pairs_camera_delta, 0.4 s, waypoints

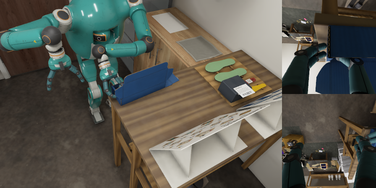R -344 -52 962, -2 73 68, 88 -32 36, 126, tips 0 -75 146, 12 74 147, -12 74 147. L -127 2 1092, 36 92 14, 84 -39 38, 11, tips 0 14 145, 12 -14 146, -12 -14 145. Base. Camera 1716, 7 -66 -74

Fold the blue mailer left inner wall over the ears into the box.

R: position x=+0 y=+0 z=+0 thumb thumb_x=+0 thumb_y=+0 thumb_z=+0 index index_x=+0 index_y=-1 index_z=+0 middle middle_x=+0 middle_y=-1 middle_z=+0 | L: position x=+0 y=+0 z=+0 rotation rx=-0.6 ry=-0.1 rz=-0.2 grip=+27 thumb thumb_x=+0 thumb_y=+14 thumb_z=+0 index index_x=+0 index_y=-14 index_z=+0 middle middle_x=+0 middle_y=-13 middle_z=+1 | base forward=-1 left=+0 turn_left=+0.0
